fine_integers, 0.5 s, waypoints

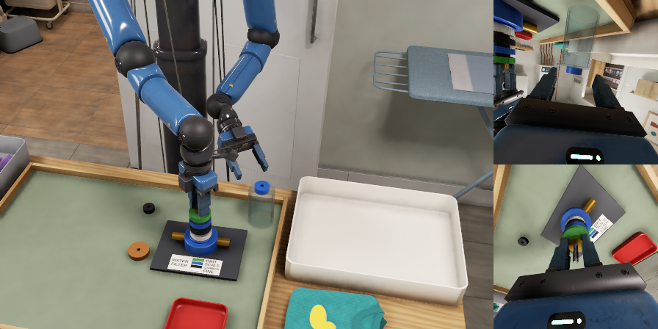R 589 106 157, 0 -1 -100, 78 62 0, 26. L 429 234 142, 84 41 -34, -44 90 0, 68. Base. Camera 1611 207 1134, -77 1 -64, 0 100 1
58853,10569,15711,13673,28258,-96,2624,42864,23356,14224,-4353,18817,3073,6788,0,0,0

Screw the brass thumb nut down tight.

58864,10568,15790,26155,17241,-27,0,42864,23356,14223,-4353,18818,3072,6788,1,-18,-2
